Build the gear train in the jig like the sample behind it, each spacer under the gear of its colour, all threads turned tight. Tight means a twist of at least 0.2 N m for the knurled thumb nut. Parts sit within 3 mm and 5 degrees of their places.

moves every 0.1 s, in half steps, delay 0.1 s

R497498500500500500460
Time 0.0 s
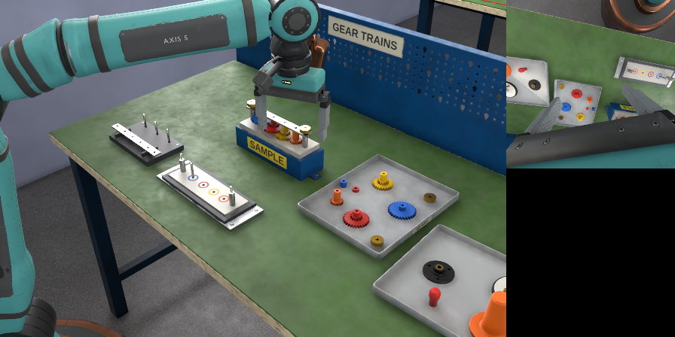C535 R510639482500600500409500542110

R487502513500500500460
R472508532500500500460
R451518559502500499460
R433526585503500497460
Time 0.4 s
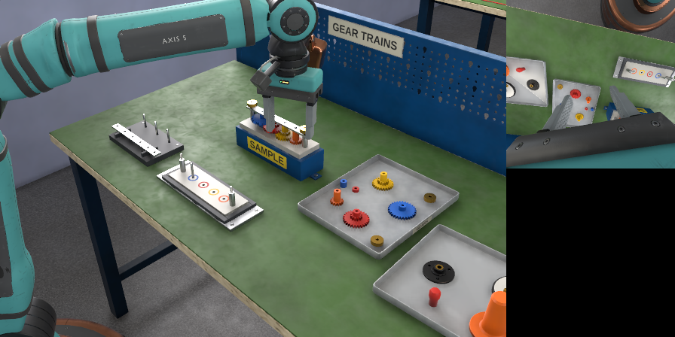C535 R509640484500600500410500543058

R418532602507502496475
R412534613509502495500
R407536617512504495500
R407536619512504495500
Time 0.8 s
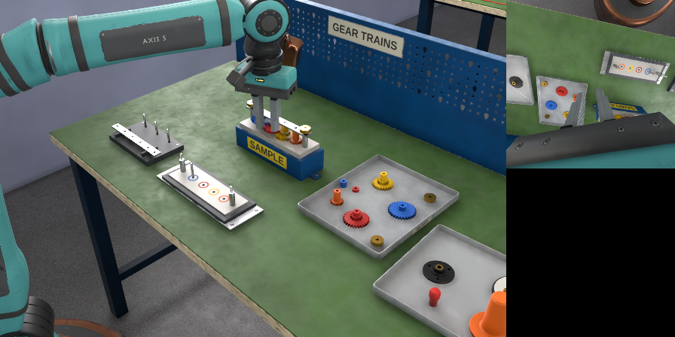C535 R498645499502600503410500543022

R407538619512504495500
R407538619512504495500
R407538619513502494500
R407538619513502494500
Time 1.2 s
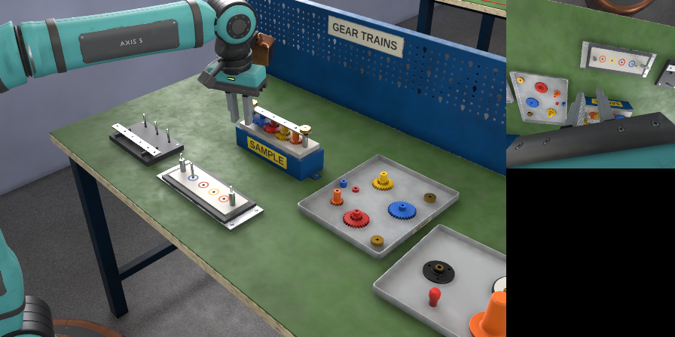C535 R484651517504600508411500545022

R405536621513502494500
R408536621513504494500
R408536621513504494500
R407536619513504494500
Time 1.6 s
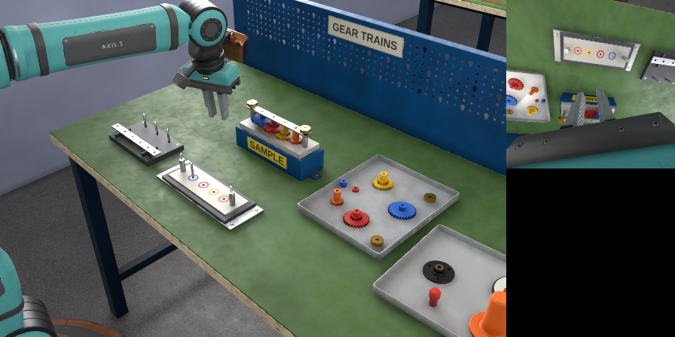C535 R471657535508599514411500546022

R408538621512504495500
R407538619512504495500
R408538621512502495500
R408538621513502494500
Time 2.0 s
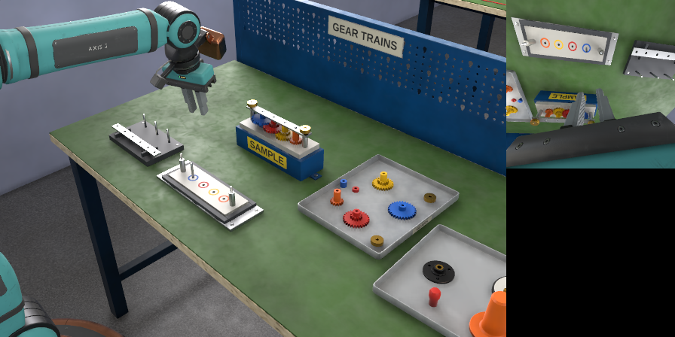C535 R457663553511598519412500548022

R410540620513502494500
R410542620513504494500
R411546616510504494500
R416550609509502495500
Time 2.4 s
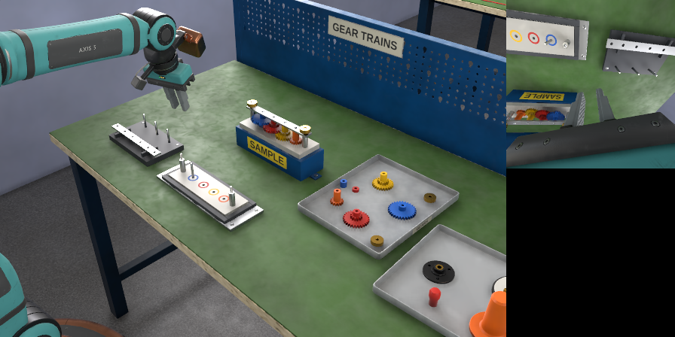C535 R444669571514596524413500550022

R428552591
R444552573506500498500
R460548549
R476540528
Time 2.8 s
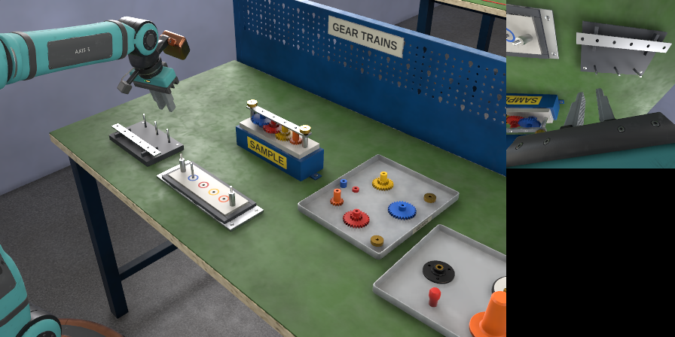C535 R434677584516595527414501550022

R487530513
R495520504
hold
hold
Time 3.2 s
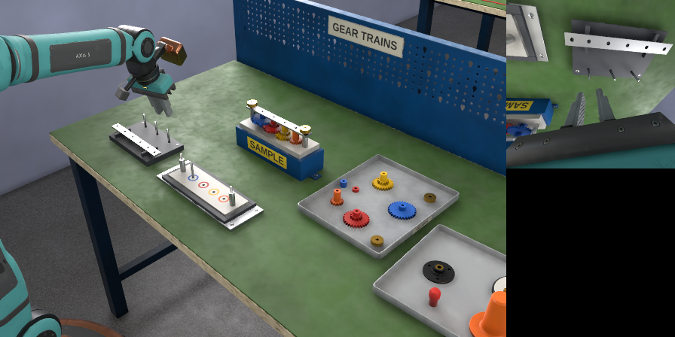C535 R432682587516595528414500550022

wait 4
R497496497
hold
hold
hold
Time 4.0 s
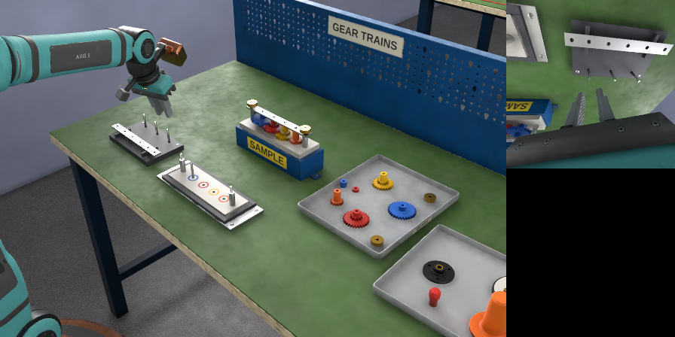C535 R432683587516595528414500550022

R500500497
R500522500
R501546502
R501570504
R501580504
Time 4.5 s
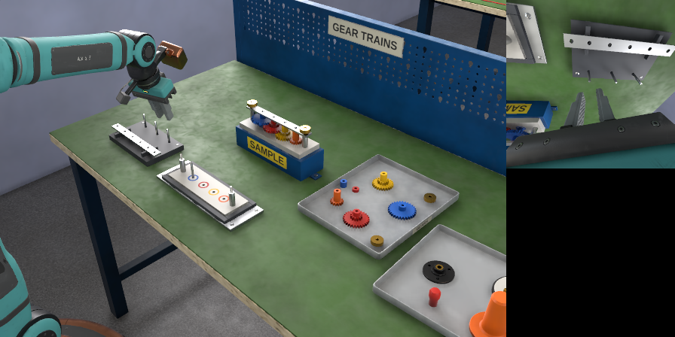C535 R432686587516595528414500550022

R500572500
R499556498
R499532498
R499516498
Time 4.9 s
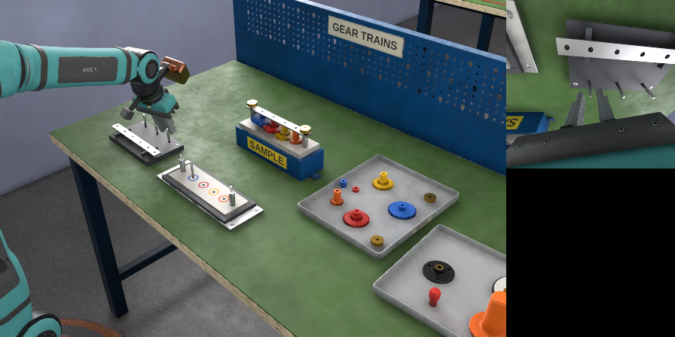C535 R432697588516595528414500550022

hold
hold
hold
hold
R499498498500500500478
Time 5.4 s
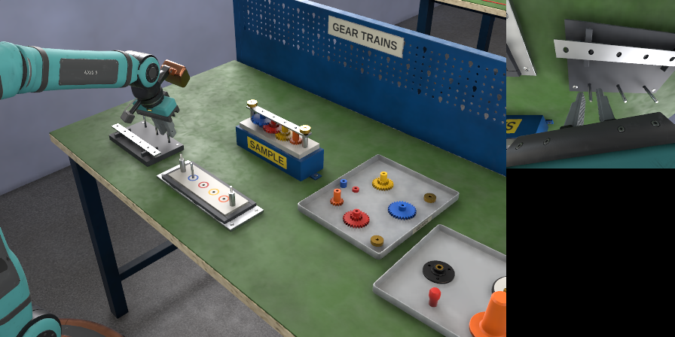C535 R432698588516595528414500550022

hold
hold
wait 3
R499480498
R500460497
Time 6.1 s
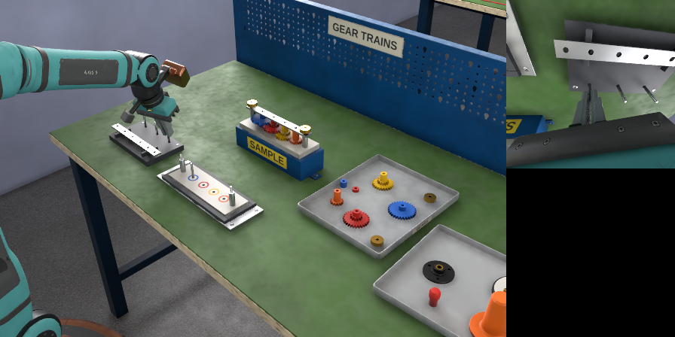C535 R432698588516595528414500550004

R502430493500502500500
R507410486500504500500
R517402470500510500500
R527404451500514500500
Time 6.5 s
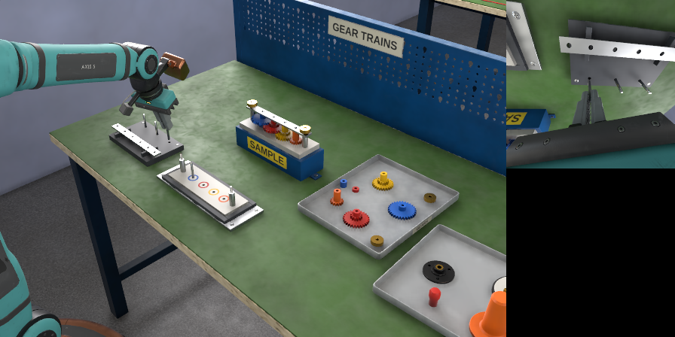C535 R432691587516595527414500551004

R544418424500522500500
R556432401500526500500
R567452384500530500500
R574470373500530500500
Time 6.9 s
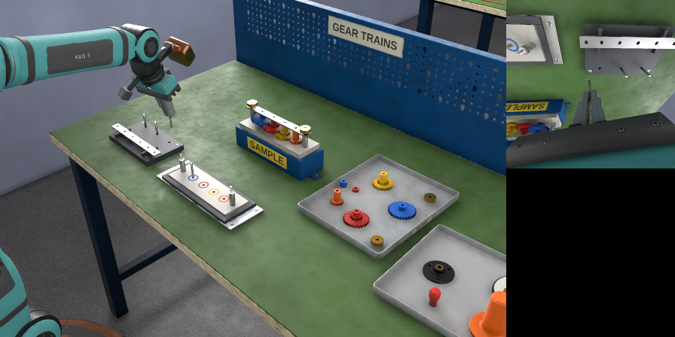C535 R438678578518595526419500558004

R577484368499532498500
R578492365499532498500
R578498362499532498500
R578500362499532498500
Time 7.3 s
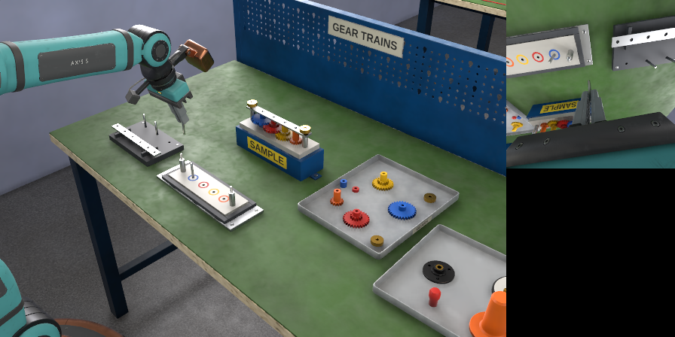C535 R449674560522595523429499570004

R578504362499532498500
R576508363499532498500
R576518366497532500500
R573526372497530500500
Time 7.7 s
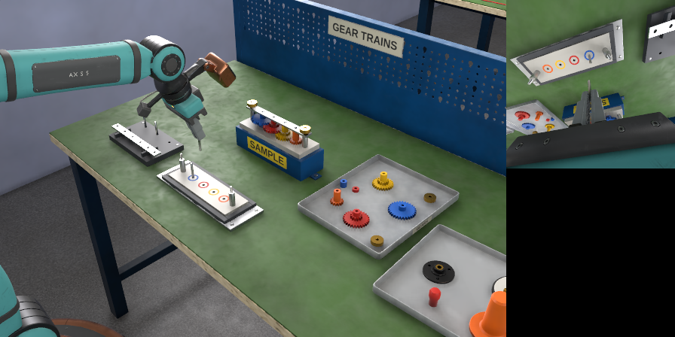C535 R461675540526595520441499581004

R563538388497524500500
R549548409499516498500
R532558439499510498500
R519562463
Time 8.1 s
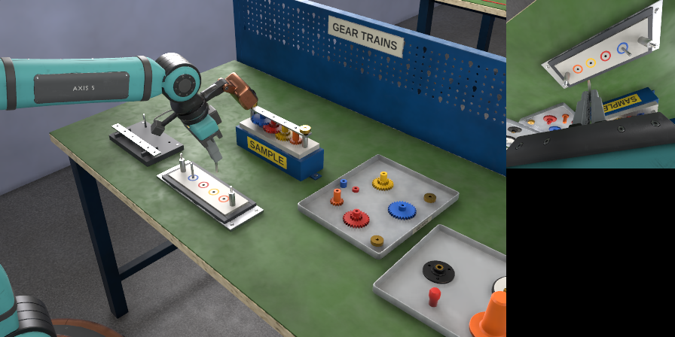C535 R471680522528595515453499588004

R509554482
R502544493
R500528497
R499518498
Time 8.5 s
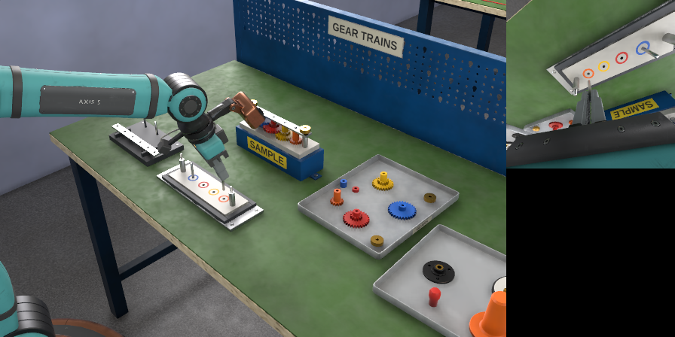C535 R473688518528595514455500589004

hold
hold
hold
hold
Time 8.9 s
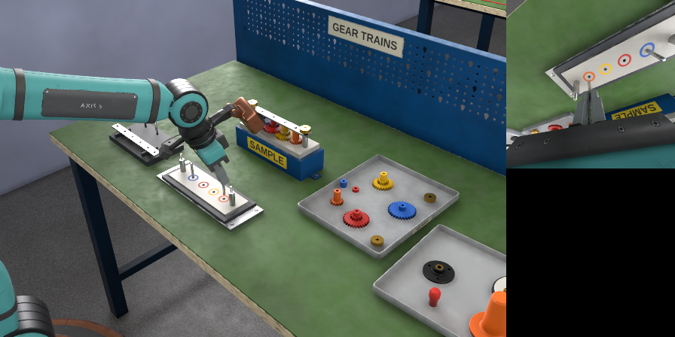C535 R473691518528595514455500589004

R496498498
R496500498
R493504498
R496506498
R496510498
R499512498
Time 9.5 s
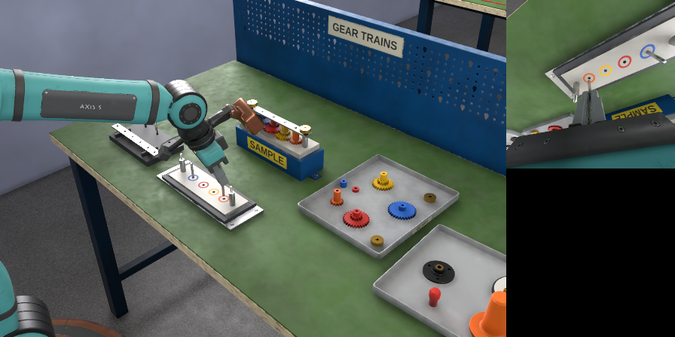C535 R473692518529595514455500589004

R499512498
R499512498
R497512500
R497512500
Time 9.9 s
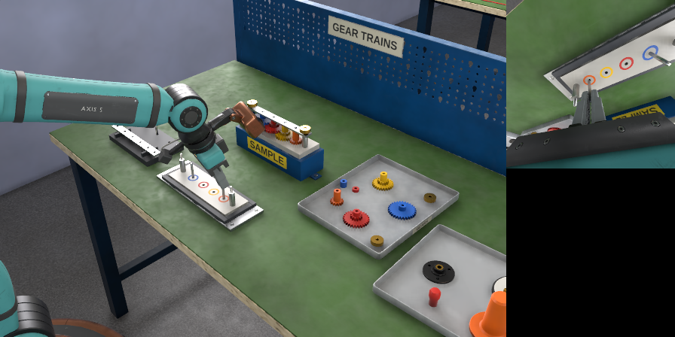C535 R473694518528595514455500589004

R499514498
R499514498
R499510498
hold
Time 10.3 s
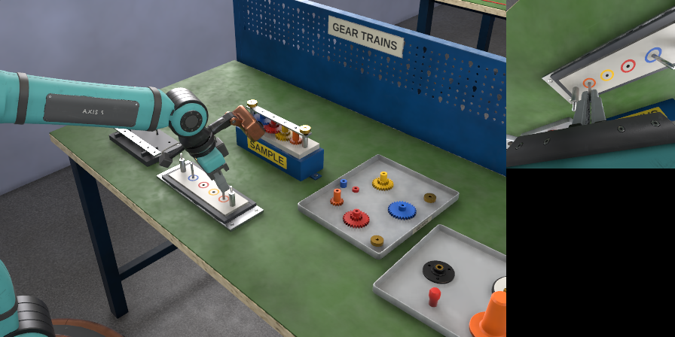C535 R473696518528595514455500589004

hold
hold
R499500498500500500512
hold
hold
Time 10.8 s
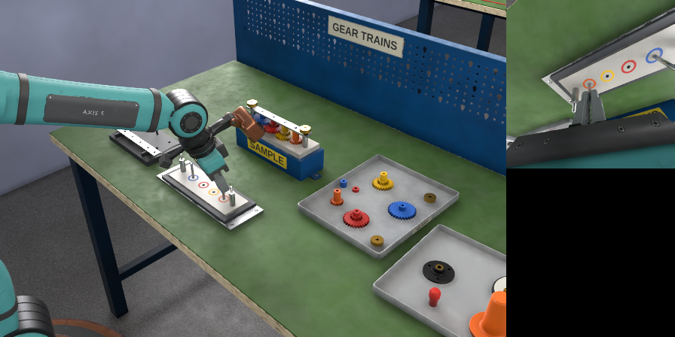C535 R473697518529595514455500589013

hold
R497486500
R497466500
R494448505
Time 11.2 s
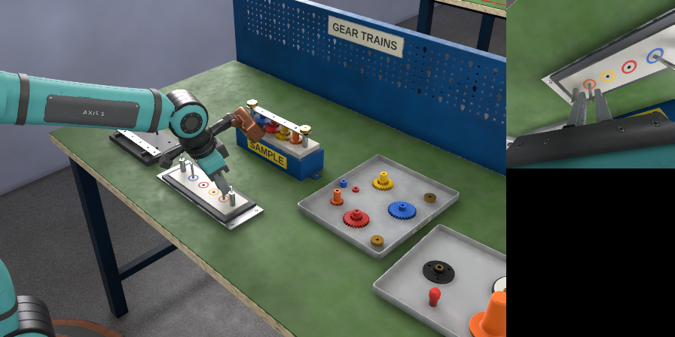C535 R473697518529595514455500589016

R489438515
R475442536500494500506
R457450564500488500500
R442460593500480500500
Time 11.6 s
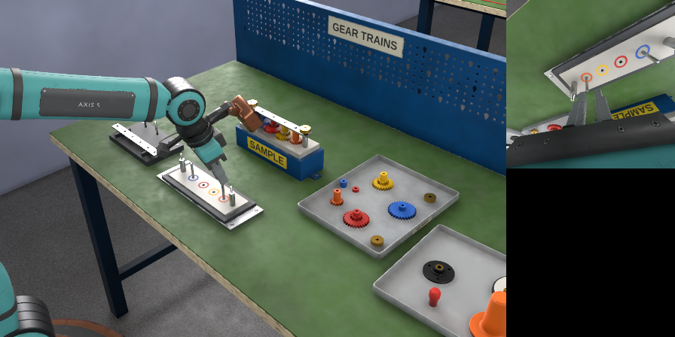C535 R472689520529595514455500589023

R427470613500474500500
R420480626500470500500
R416488630501466502500
R416494633503466500500
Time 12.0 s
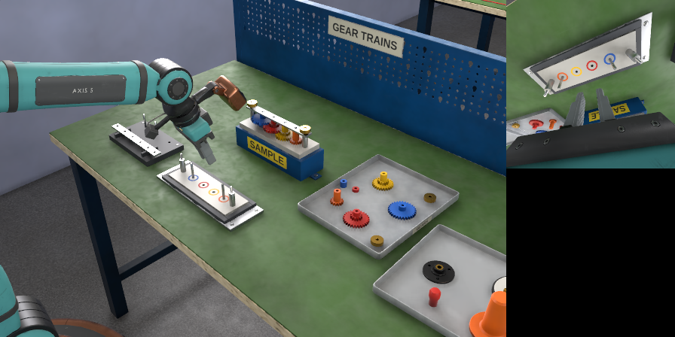C535 R463684534527595517445501583022

R416496633503464500500
R416498633503464500500
R414498634501464502500
R414498634501464502500
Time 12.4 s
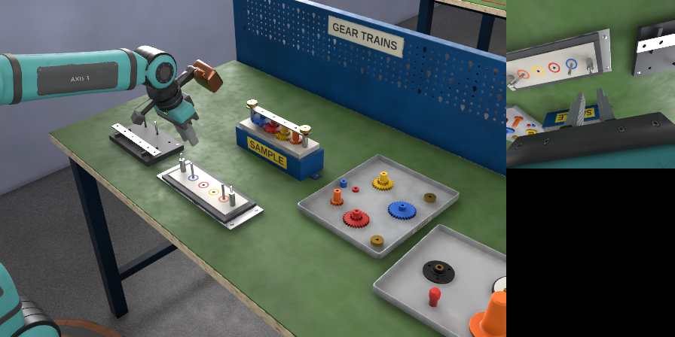C535 R450683554524595522431501572022

R414500634501464502500
R413504633501464502500
R413506633503464500500
R417512629503468500500
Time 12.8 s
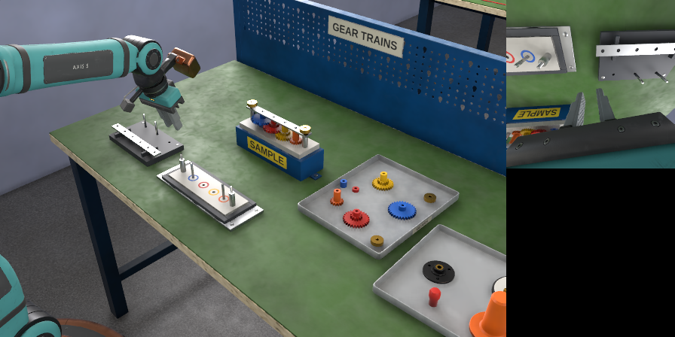C535 R438684574519595525419501558022

R424520621503472500500
R435528603501478502500
R449538579
R466546549501492502500
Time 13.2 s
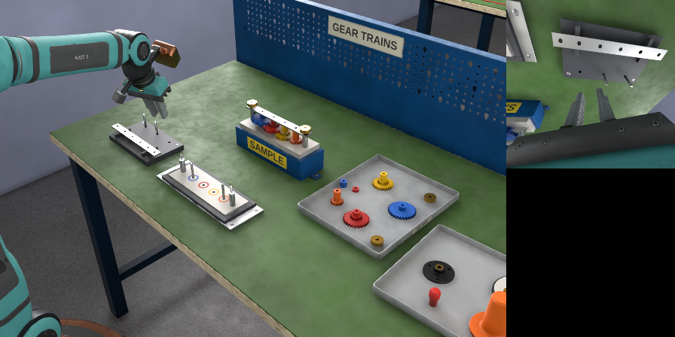C535 R426686592515595528411501545022

R481554527
R491554511
R497548503
R499534498
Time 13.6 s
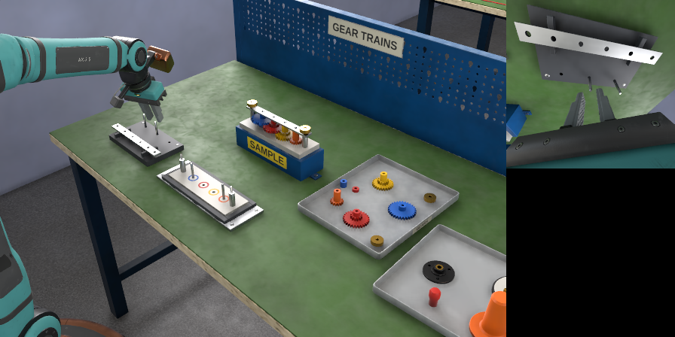C535 R422694599514595529409500542022

R499522498
R499512498
hold
hold
